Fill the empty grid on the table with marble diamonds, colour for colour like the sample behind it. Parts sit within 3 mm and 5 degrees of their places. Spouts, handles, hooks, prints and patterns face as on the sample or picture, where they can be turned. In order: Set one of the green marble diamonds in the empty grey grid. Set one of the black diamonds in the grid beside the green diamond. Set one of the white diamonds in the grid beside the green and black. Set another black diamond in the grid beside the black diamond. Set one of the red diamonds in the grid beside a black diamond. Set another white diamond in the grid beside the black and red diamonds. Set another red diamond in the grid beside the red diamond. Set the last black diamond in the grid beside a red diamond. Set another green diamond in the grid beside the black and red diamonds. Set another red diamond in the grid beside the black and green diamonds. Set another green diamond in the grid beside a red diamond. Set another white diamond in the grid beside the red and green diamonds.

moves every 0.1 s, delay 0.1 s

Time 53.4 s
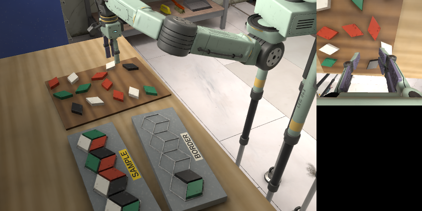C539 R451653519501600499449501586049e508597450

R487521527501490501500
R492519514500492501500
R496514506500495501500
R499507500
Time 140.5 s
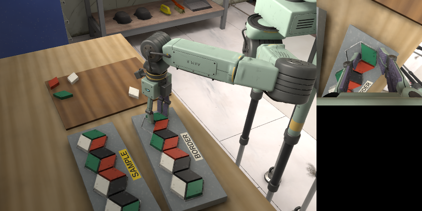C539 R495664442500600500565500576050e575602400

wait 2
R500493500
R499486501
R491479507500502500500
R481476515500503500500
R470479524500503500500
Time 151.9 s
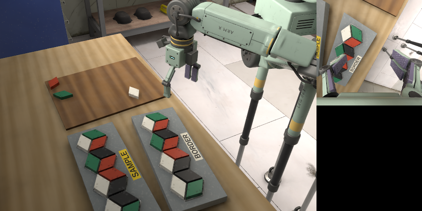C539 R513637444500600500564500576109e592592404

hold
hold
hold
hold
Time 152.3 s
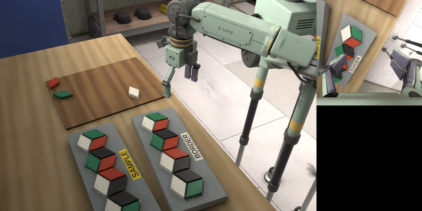C539 R512637444500600500565500576109e592592404

hold
hold
hold
hold
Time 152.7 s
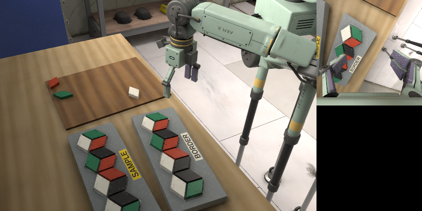C539 R512637444500600500565500576109e592592404

done
